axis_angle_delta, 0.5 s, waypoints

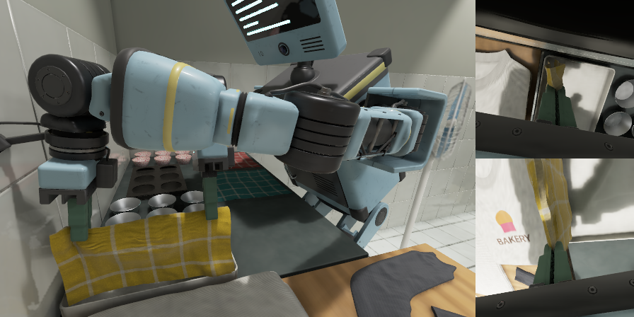R 512 205 146, 8 33 -94, -19 -92 -34, 2. L 707 170 145, 14 -3 -99, -21 -98 0, 2. Base. Camera 638 534 357, -45 -84 -30, -88 47 3

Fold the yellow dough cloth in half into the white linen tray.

right position: -0.1 -0.1 -0.1; gripper: 0.1
left position: 0.0 -0.1 -0.1; gripper: 0.0
base: 0.0 0.0 0.0
